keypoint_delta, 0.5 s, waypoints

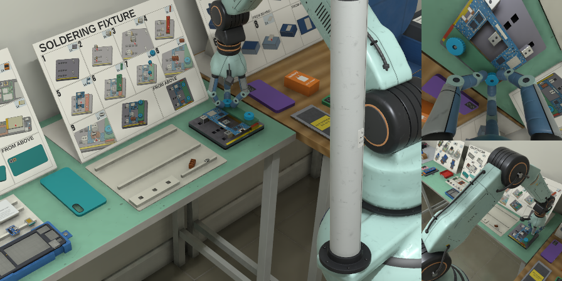R 50 995 1539, 0 100 0, -87 0 50, 19, tips 0 -17 146, 16 9 146, -15 9 146. Base. Camera 1841, 0 59 81, 100 -1 0

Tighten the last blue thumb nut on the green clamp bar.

R500500501463500495537500505t500508496i488496495m510494495
